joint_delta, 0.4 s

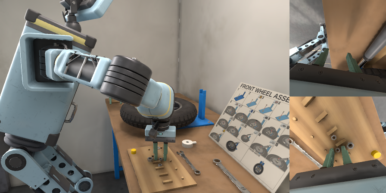R joints 111 62 -115 118 73 -66 -6, 400 -307 24, 0 0 -100, -91 40 0, 24. L joints 88 90 -88 123 100 -61 -76, 317 359 70, -9 -40 -91, 98 -19 -1, 57. Torso joints 420. Base. Camera 158 -994 449, 25 94 -25, 97 -26 -2

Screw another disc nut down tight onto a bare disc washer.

R500500500500500500500476 B500500500
